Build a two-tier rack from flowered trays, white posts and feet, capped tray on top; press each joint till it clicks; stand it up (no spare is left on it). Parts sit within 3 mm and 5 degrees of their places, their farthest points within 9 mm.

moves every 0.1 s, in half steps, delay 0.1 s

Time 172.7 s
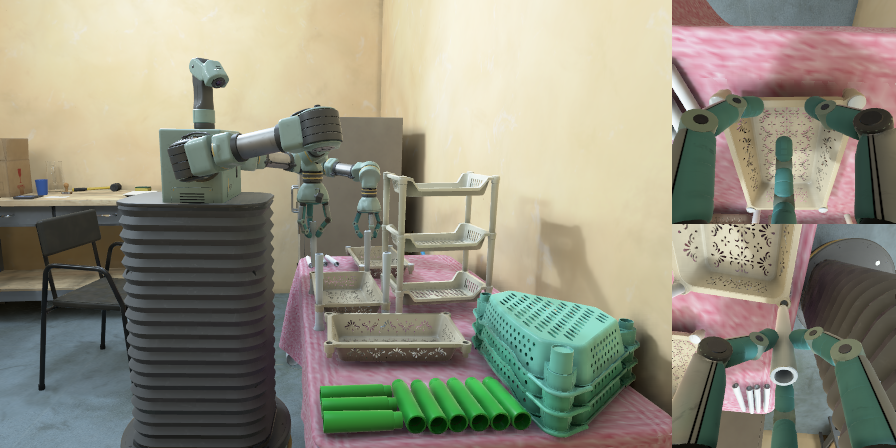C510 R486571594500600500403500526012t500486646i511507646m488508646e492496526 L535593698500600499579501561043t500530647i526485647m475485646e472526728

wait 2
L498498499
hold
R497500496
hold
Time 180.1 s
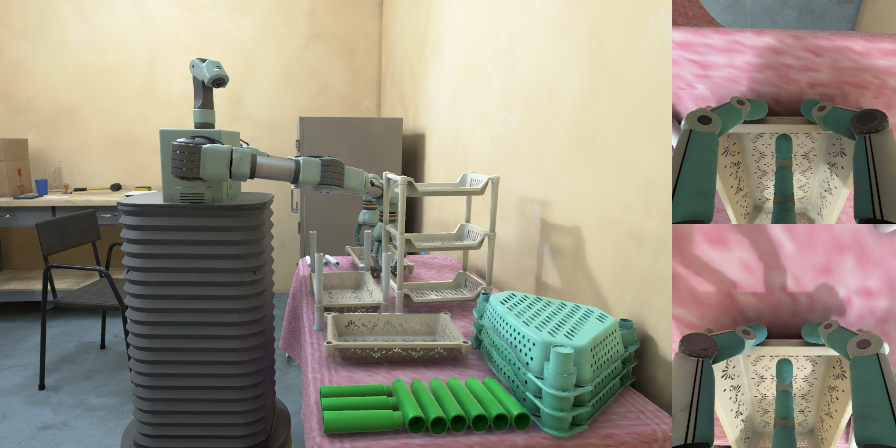C510 R545605627500600499407500538038t500473646i523514647m477514647e496527580 L536605696500600500579500562037t500527646i523486646m477487646e473532726

L498496495
hold
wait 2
Lm507504501
Lm513507496
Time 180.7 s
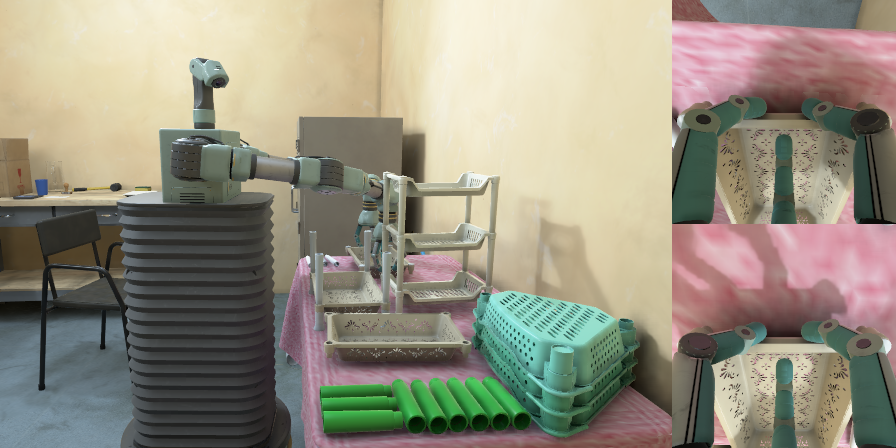C510 R545605628500600499407500538038t500473647i524513647m477514647e495527581 L536605696500600500579500562039t500527647i524487647m477487647e473532725

Lm514508495
Lm514508493
Ri499501499 Lm512507494
Lm511507494
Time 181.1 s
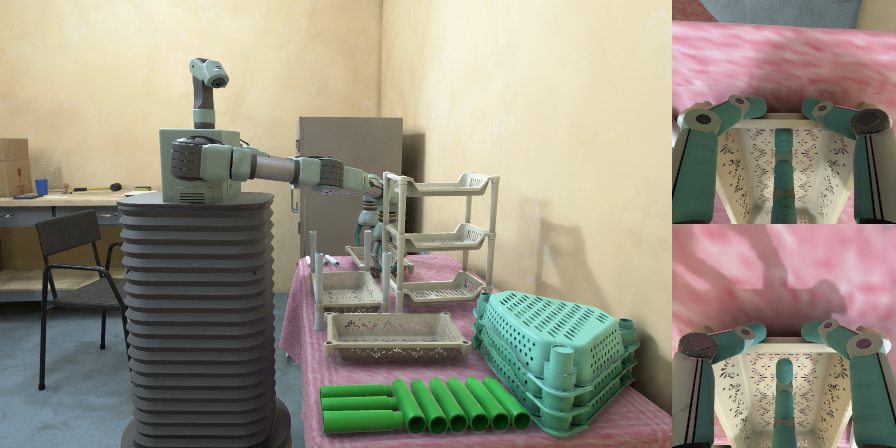C510 R545605628500600499407500538038t500473647i524513647m477514647e495527581 L536605695500600500579500562028t500528647i524487647m491494642e473532725

Lm511507494
hold
Ri499500500
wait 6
Rm507496501
Rm513492496
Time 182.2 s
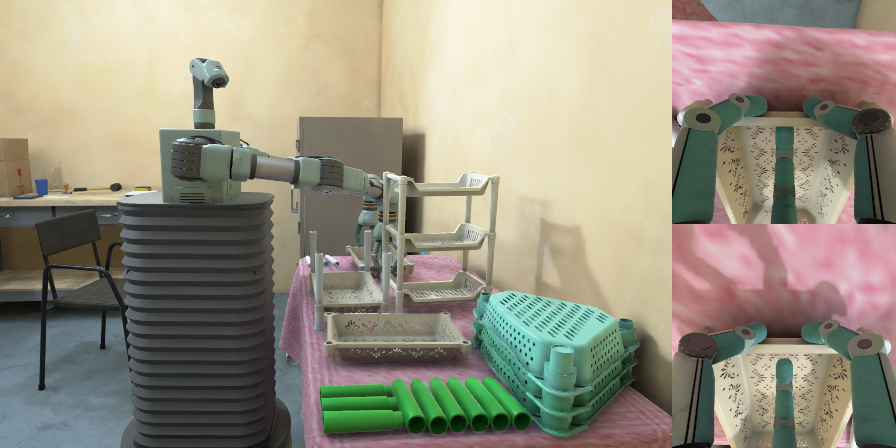C510 R545605628500600500407500538038t500473646i523514646m478513647e495527581 L536605695500600500579500562028t500529647i525488647m493496642e473532725

Rm513492495
Rm514491493
Rm512493494
Rm512493494
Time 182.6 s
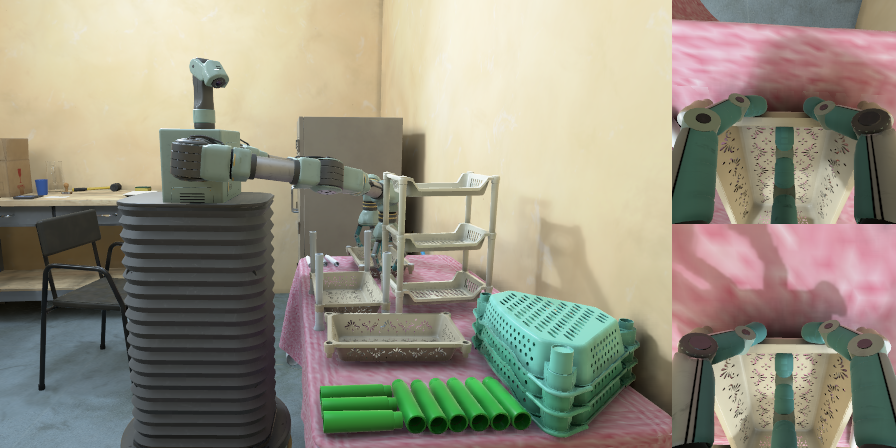C510 R545605628500600500407500538027t500472647i524513646m491505643e495527581 L536605695500600500579500562028t500529647i525488647m492496642e473532725

Rm512493492
Rm512493492
Rt500502500i498501500 L498496499
Rm511494493
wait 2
R490472493 L493470496
R484446492 L486444493
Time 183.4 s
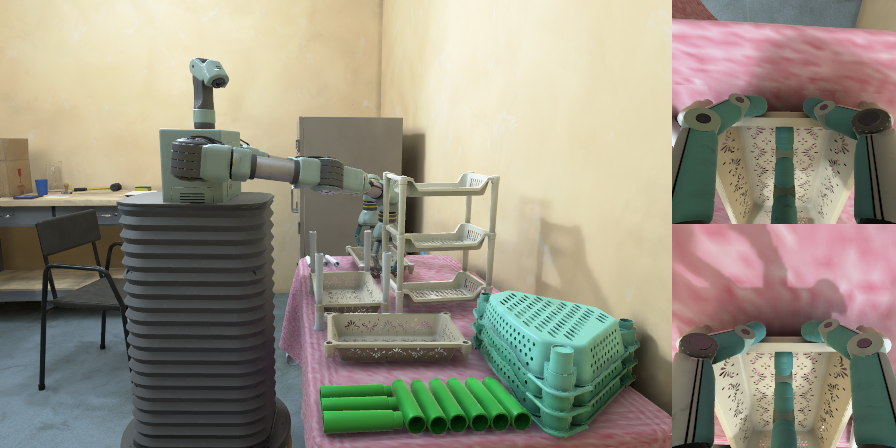C510 R545603628500600499407500538027t500472647i524513647m492505642e496527580 L536603695500600500579500562028t500529647i525488647m492496642e473532725

R470416485 L470414488
R455400478 L458400481500502500500
R444392474 L448392479e483438525
R442390473 L445390477e482442522
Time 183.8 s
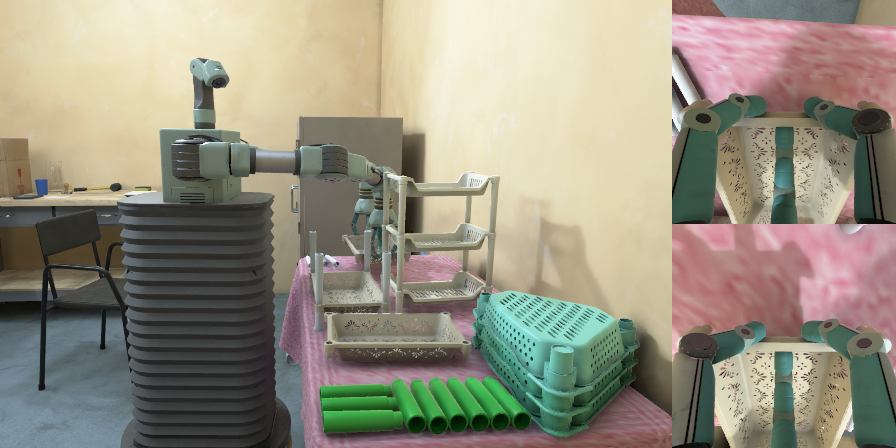C510 R538587625501600500407501538027t500472647i524513647m492504642e499514569 L529587692500600500579500561028t500529647i525488647m492496642e470523730

R442390473 L445390477e483440521
R443390471499502502500 L445392475e483448516
R439398465 L444398470
R438404458 L441404462
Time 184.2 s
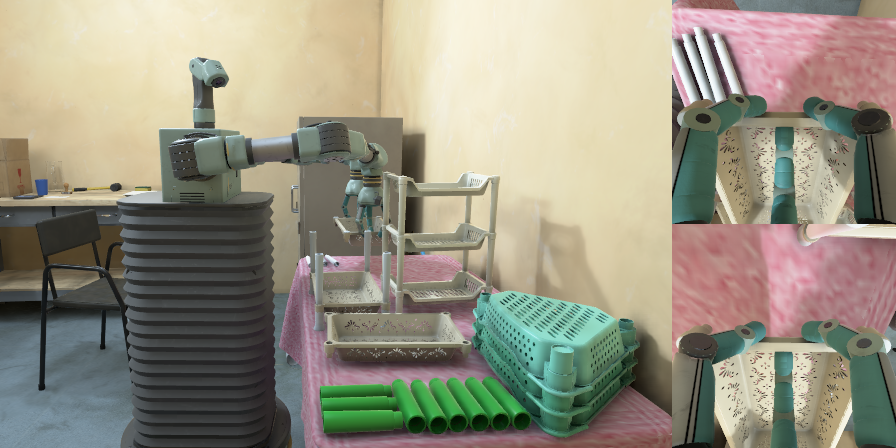C510 R530572621501600499408501539027t500472647i524513647m491504642e498500559 L521572689500600500579500561028t500529647i525488647m492496642e467514734

R437416446 L438414449500502500500
R435428434 L436426435
R433442420502502501500 L434442422
R430454407 L433454411
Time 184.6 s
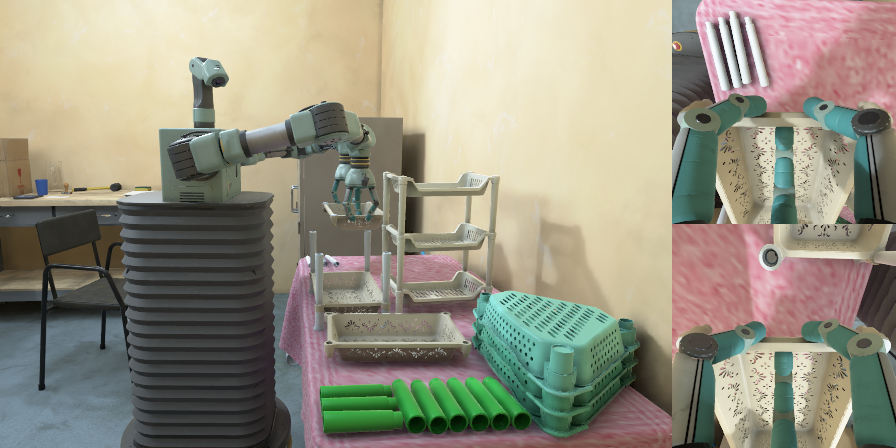C510 R519559612501600500408501539027t500472647i524513647m491505642e496490546 L511559679501600500580499561028t500529647i525488647m492496643e467508733

R435464398 L435464401
R440470392 L444470394
R452478386 L452476389501502503500
R462482383 L463480386
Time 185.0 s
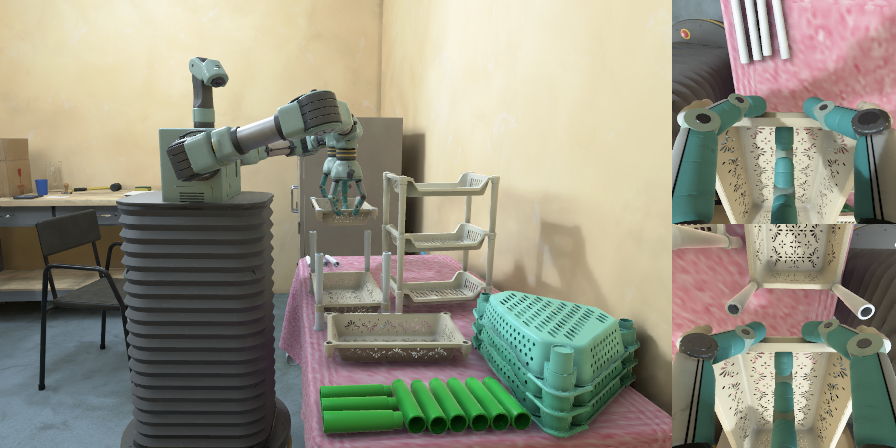C510 R508553592501600501408501539027t500472647i524513647m491505643e490486527 L501553660500600500580499560028t500529647i525488647m492496643e474506726

R476488378 L477486381
R486492375 L488490376
R495496370499502502500 L499496372
R503498369 L504498370
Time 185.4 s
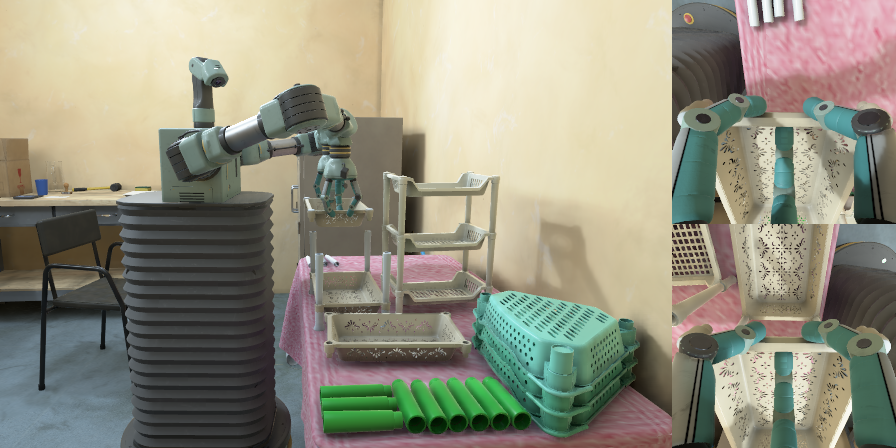C510 R506552571501600501408500540027t500472647i524513647m491505643e481486508 L499552639500600501580500560028t500529647i525488647m492496643e486505709

R507500369 L508500372498502499500
R508500372 L509500375
R510500377 L511500380
R513500384 L512500385
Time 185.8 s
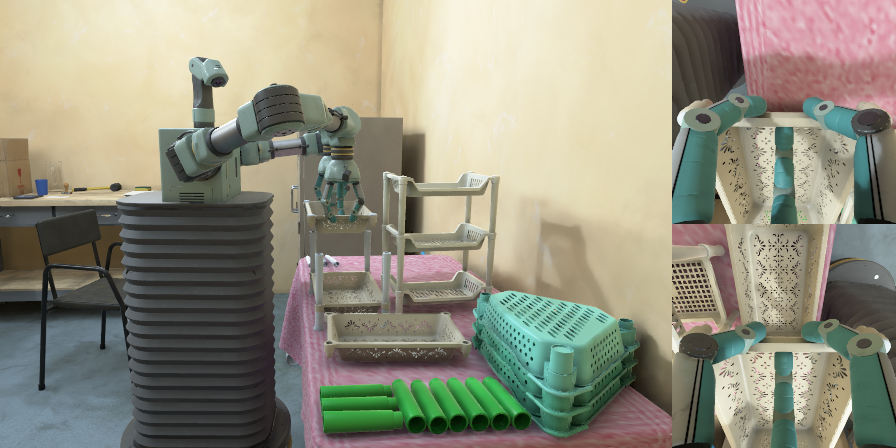C510 R507552553500600501409500540027t500472647i524513647m491505643e469488493 L501552620500600500581500559028t500529647i525488647m492496643e495505689

R517500390 L517500390
R520500394497502501500e454506462 L520502396
R520502405 L521504408500502500500
R520506420 L519506422
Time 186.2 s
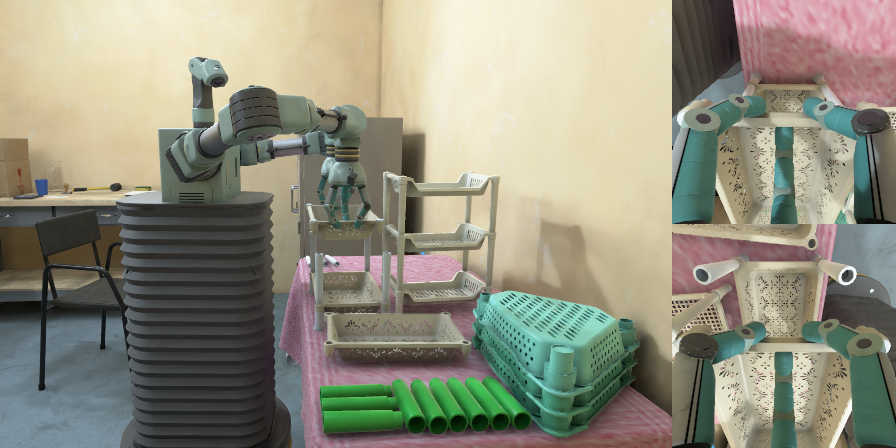C510 R511553534500600500409500541027t500472647i524513647m491505643e460490485 L504553602500600500581500559028t500529647i525488647m492496643e498504671

R514516445498500499500 L512516444
R509526464 L506528465
R504536482 L502540483
R501540494 L500542496
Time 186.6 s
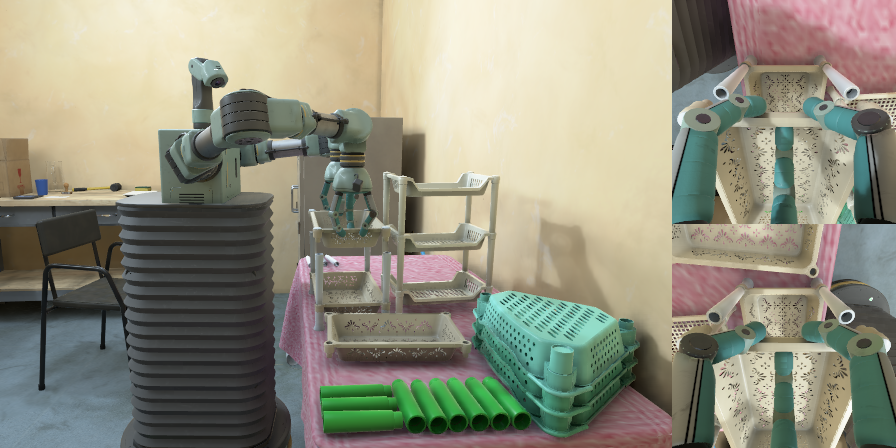C510 R513558526500600500409500541027t500472647i524513647m491505643e458493482 L506558594500600501581500559028t500529647i525488647m492496643e498506663

R498530499 L499532502
hold
hold
hold
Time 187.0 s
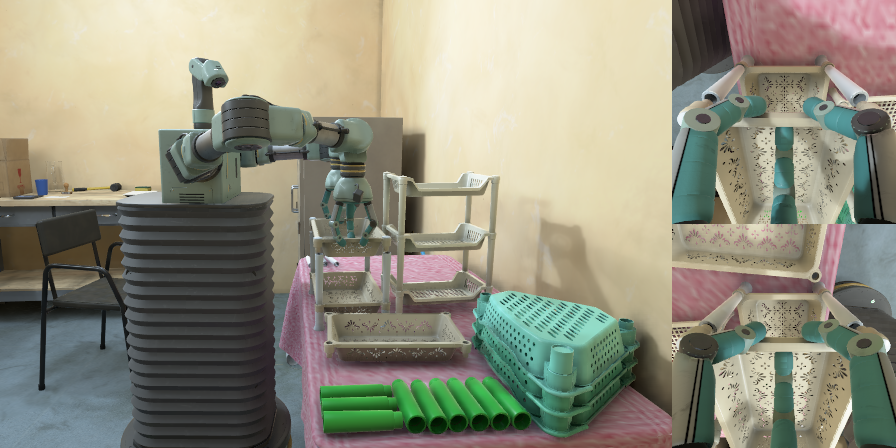C510 R513561526500600500409500541027t500472647i524513647m491505643e458495482 L506561594500600500581500558028t500529647i525488647m492496643e499509663

hold
hold
R502498501500498500500
R502500501 L498502504499498502500
R501504503 L498504504
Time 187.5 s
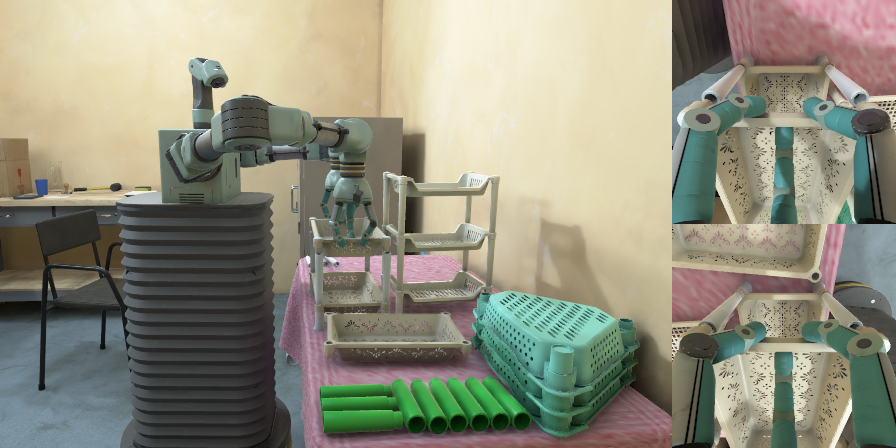C510 R513561526500600500409500541027t500472647i524513647m491505643e458495482 L506561594500600500581500559028t500529647i525488647m492496643e499509663

R501506503500498500500 L497508505
R501508503 L497508505
R501508503 L498510504
R499510502 L498512504
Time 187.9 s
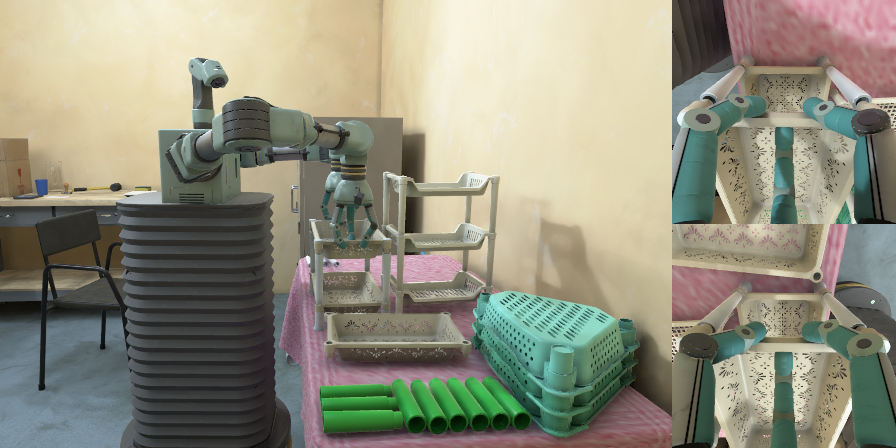C510 R513563527500600501408500540027t500472647i524513647m491505642e459496482 L506563594500600500581500559028t500529647i525488647m492496643e499511664

R498512499 L498512504
hold
hold
hold
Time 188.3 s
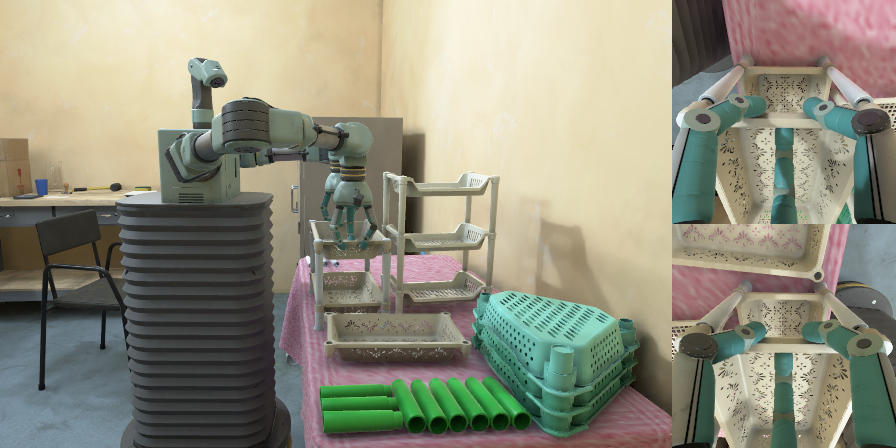C510 R513563527500600501408500540027t500472647i524513647m492505642e459496482 L506563594500600500581500559028t500528647i525487647m492496642e499511664

R500502500m509495495 L498502504
R500496500 L498496504
R500492500 L500492504
R501490503 L499490506
L499492506
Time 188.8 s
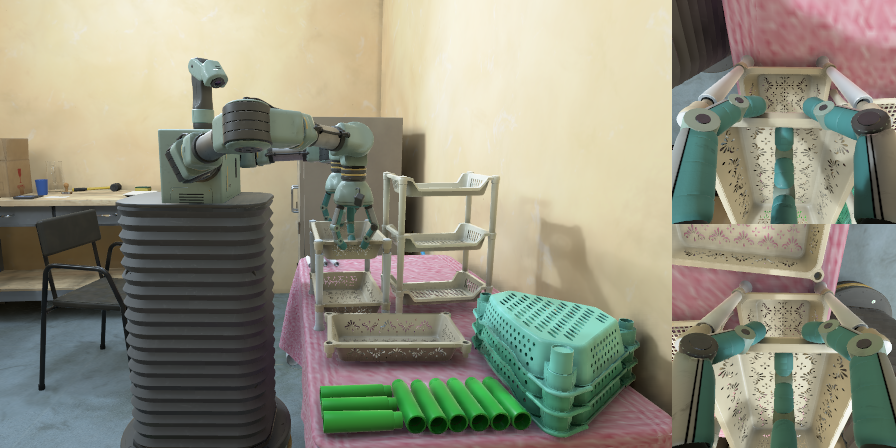C510 R513563527500600501408499540028t500472647i524514647m491505642e459496482 L507563594500600500581500559028t500528647i525487647m492496642e499511664

hold
L497496505
hold
hold
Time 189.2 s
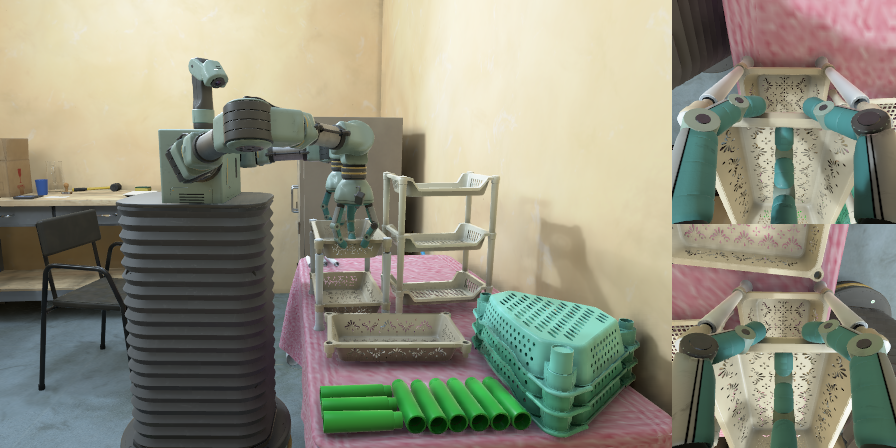C510 R513562527500600501408499540028t500472647i524514647m491505642e459495482 L507562595500600500581500559028t500528647i525487647m492496643e499510664

hold
R501498503
L497500505500498500500
R501502503498498499500 L497502505
R501504503 L498506504
R500506500 L498508504
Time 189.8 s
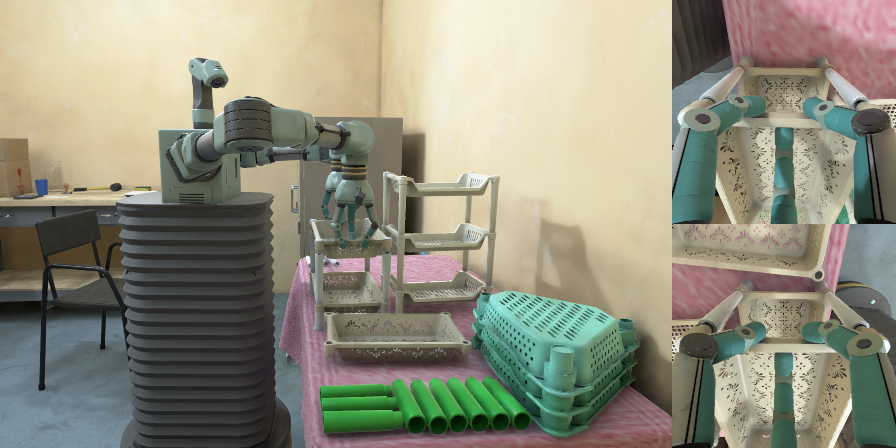C510 R514563527500600500408500539028t500472647i524514647m491505642e459496483 L507563595500600500580500560028t500528647i525487647m492496643e499511664

R500508500 L496510503
R500510500 L496510503
R499510502 L496510503
R499506502 L498508504
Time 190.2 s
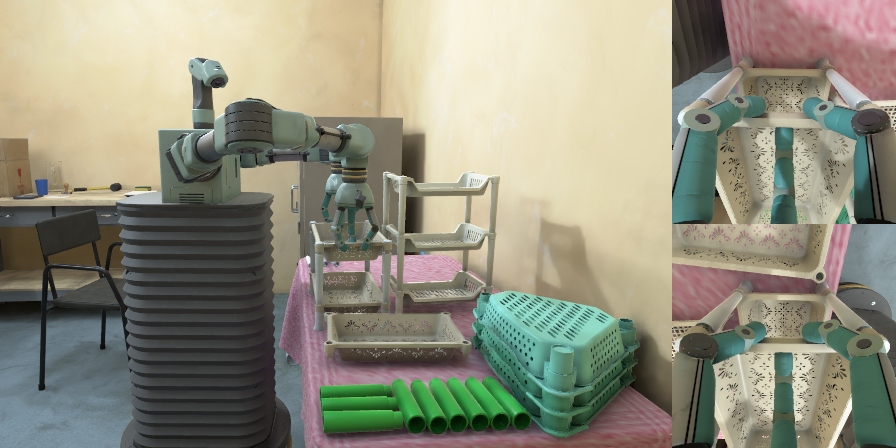C510 R514565527500600500408500539028t500472647i524514647m491505642e460496483 L507564595500600500580500560028t500528647i525487647m492496643e499512664

hold
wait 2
Rm507496496 Li499499500m508505496
Rt500501500i499500500m503499499 Lt500499500m503502499
Rt500499500i501500500m499500500 Lt500501500i501500500m499500500
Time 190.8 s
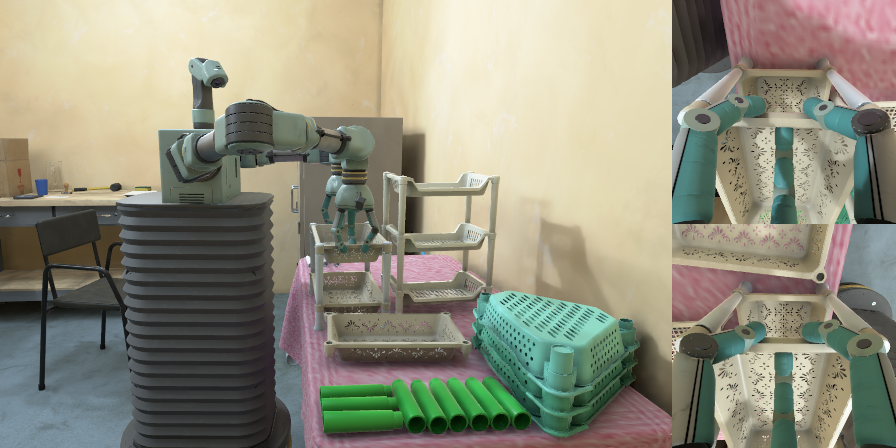C510 R514565527500600500408500539028t500472647i524514647m491505642e460497483 L507565595500600500580500560028t500528647i525487647m492496643e499512664

Rt500497500i502501500m498501500 Lt500502500i502499500m498499500
Rt500496500i503502500m497501500 Lt500504500i503498500m498499500
Rt500495500i504503500m497502500 Lt500505500i504497500m497498500
Rt500494500i506504500m485509503 Lt500506500i505496500m484490502
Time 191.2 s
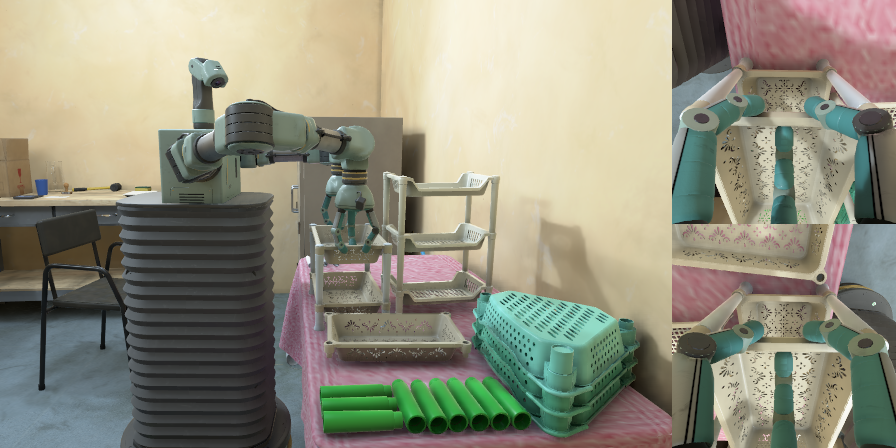C510 R514565527500600500408500539033t500469647i526515647m488506643e460497483 L507565595500600500580500560034t500531647i527486647m489494643e499512665

Rt500497499i504502500m484509503 Lt500503500i502498500m483490503
Ri502501500m486508503 Lm485491502
Lt500499499m492495501
Rm496503501
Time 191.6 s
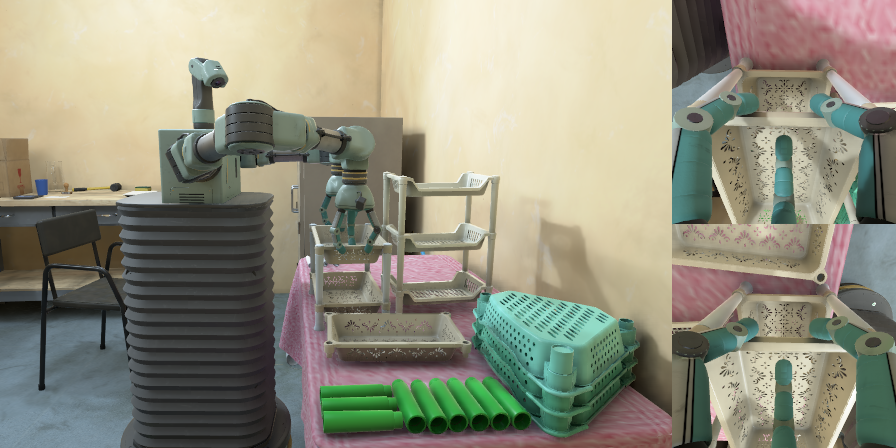C510 R514565527500600500408500539051t500465647i530517647m473515646e460497483 L507565595500600500580500560051t500535647i530483647m473485646e499512665

R497496501 Li499499500m498499501
R498496499 L497498505
R497496496
R497498496 L496496507
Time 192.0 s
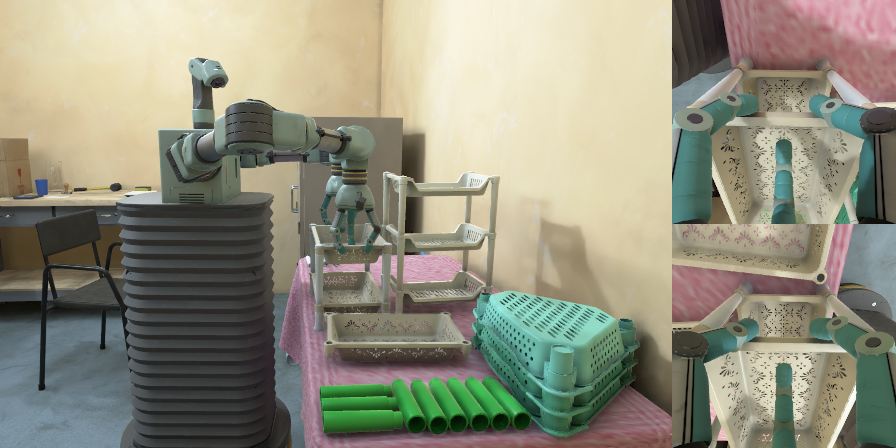C510 R514565527500600500408500539053t500465646i530517647m471517647e460497482 L507565595500600500580500560053t500534646i530482647m470483647e499512665

R497496496 L496496507
R499494497 L496494509
R499484497 L498484508
R498474499 L497474505
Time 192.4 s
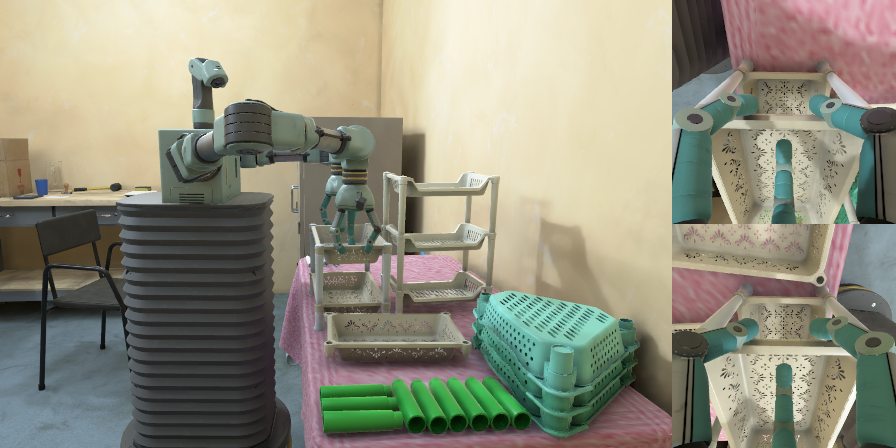C510 R514565526500600500408500539053t500465646i530517647m471517647e459497482 L506565596500600500580500560053t500534646i530482647m470483647e499512666

R497456501 L498456504
R497446501 L497448501
R497456501 L497456501
hold
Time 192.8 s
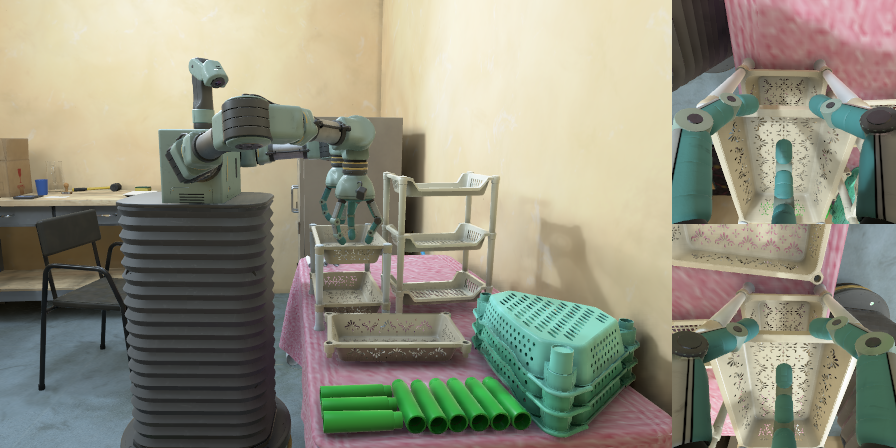C510 R514557525500600500408500539053t500465646i530517647m471517647e458493482 L506557596500600500580500560053t500534646i530482647m470483647e498507666

hold
hold
hold
hold
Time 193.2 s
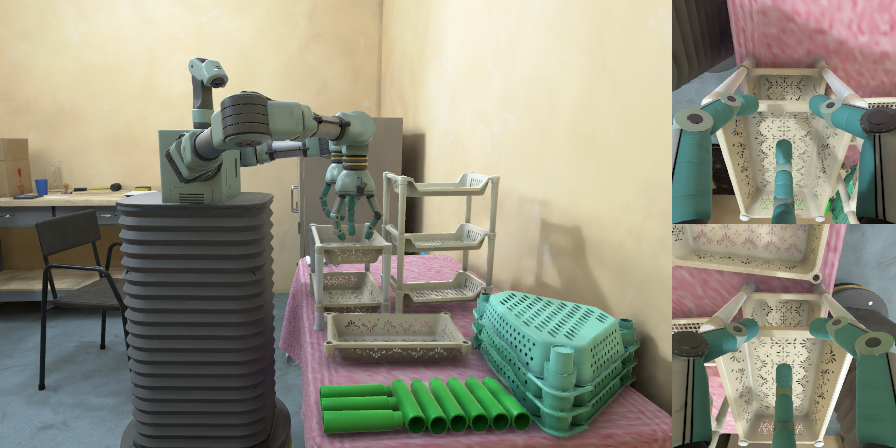C510 R514557525500600500408500539053t500465646i530517647m471517647e458493482 L507557596500600500580500560053t500534646i530482647m470483647e498506666

hold
R498496504 L496498503
R497496505 L497498505
R497494505
hold
L498498504
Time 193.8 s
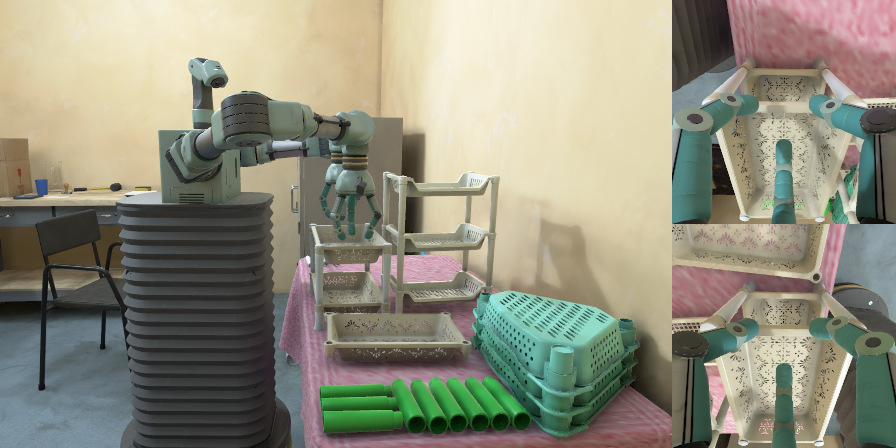C510 R514557526500600500408500539053t500465646i530517647m471517647e458493483 L507557597500600500580500560053t500534646i530482647m470483647e498506666

hold
hold
R511498505t500505500i495497500m504497500 L510498503t500496501i495503500m505503500
R523498507 L522498504
R532498507i495497500m504497500 L533498505t500496500i495503499m505503499
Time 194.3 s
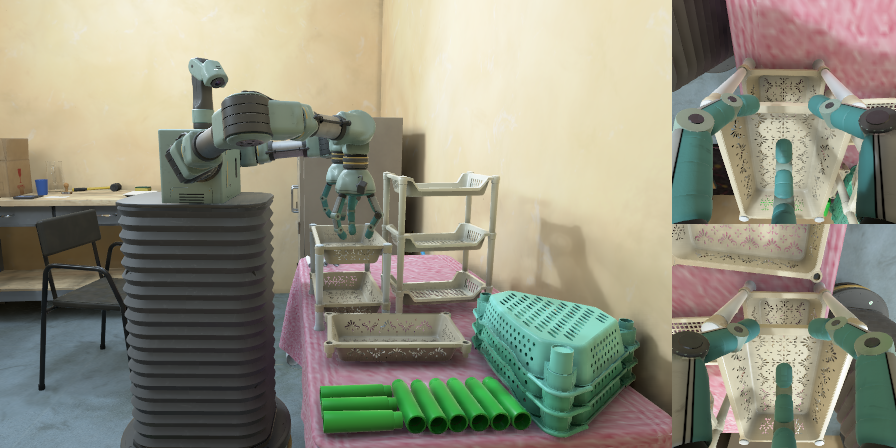C510 R516557526500600500408500539045t500470646i526515647m474515647e460493484 L509557597500600500580500560045t500531647i526485647m474485647e498506666

R534496508t500505500i495497500m504498500 L536498504t500494500i495504500m505503500
R534496508t500505500i495497500m504498500 L536496504t500494500i495503500m505503500
R534496508i495497500m505498500 L534496504t500495500i496503500
R535496506t500505500i495497500m504498500 L534496504t500494500i495503500m505503500
